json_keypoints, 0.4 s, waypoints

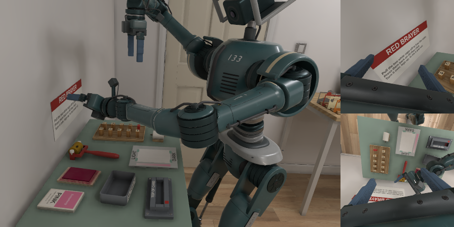R 381 -168 381, 0 0 -100, 0 100 0, 110. L 562 -183 206, 55 -82 -16, -73 -37 -58, 110. Base. Camera 615 698 520, -38 -85 -37, -92 38 7
{"right": {"points": [380.9, -168.4, 501.2, 381.0, -233.3, 381.2, 380.9, -103.3, 381.2]}, "left": {"points": [496.6, -84.5, 224.8, 514.9, -207.4, 168.5, 609.5, -159.0, 243.4]}, "base": [0.0, 0.0, 0.000]}

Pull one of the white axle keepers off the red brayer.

{"right": {"points": [380.9, -168.4, 501.4, 380.9, -233.4, 381.4, 380.9, -103.4, 381.4]}, "left": {"points": [460.7, -93.1, 180.6, 505.4, -213.1, 133.3, 593.1, -122.7, 165.5]}, "base": [-0.2, 0.2, 0.000]}
